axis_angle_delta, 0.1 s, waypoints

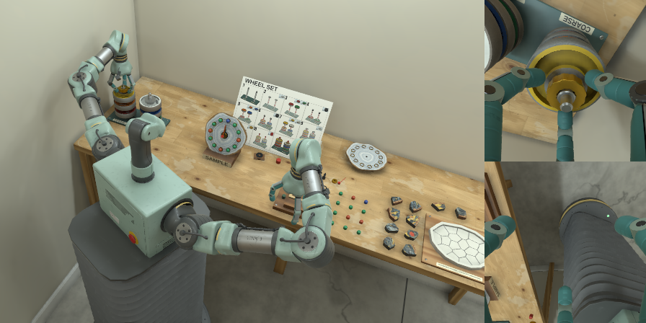R 353 -332 312, 0 1 -100, -99 17 0, 110, tips 0 -63 147, 54 31 147, -54 31 147. L 401 687 171, 0 0 -100, -98 22 0, 47, tips 0 31 147, 28 -15 147, -27 -16 147. Base. Camera -492 -802 1409, 55 46 -70, 70 -71 10

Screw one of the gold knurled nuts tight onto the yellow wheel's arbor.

right position: 0.0 0.0 0.0; rotation: 0.98 -0.18 -0.04 0.1; gripper: 11.1; thumb: 0.0 -0.1 0.0; index: 0.1 0.0 0.0; middle: 0.0 0.1 0.0
left position: 0.0 0.1 0.1; rotation: 0.00 0.00 1.00 27.2; gripper: 4.7; thumb: 0.0 0.0 0.0; index: 0.0 0.0 0.0; middle: 0.0 0.0 0.0
base: 0.0 0.0 0.0
